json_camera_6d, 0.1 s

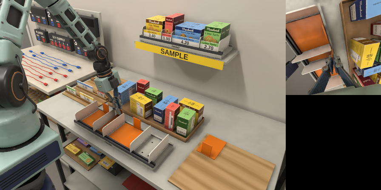R -111 70 994, 27 86 44, 60 -51 62, 3. Base. Camera 665, -1 -85 -52
{"arm": {"position": [-0.111, 0.070, 0.994], "rotation": [-0.752, -0.101, 0.651, 0.602, -0.507, 0.617], "gripper": 0.003}, "base": [0.000, 0.000, 0.000]}

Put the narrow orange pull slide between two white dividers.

{"arm": {"position": [-0.113, 0.073, 0.990], "rotation": [-0.753, -0.102, 0.651, 0.602, -0.508, 0.617], "gripper": 0.000}, "base": [0.000, 0.000, 0.000]}
